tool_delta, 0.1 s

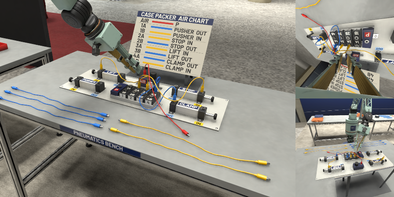R -46 413 1006, 61 74 30, -68 29 67, 21. Camera 567, 1 49 87, 100 -3 0

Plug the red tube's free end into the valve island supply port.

R515470506502508483500
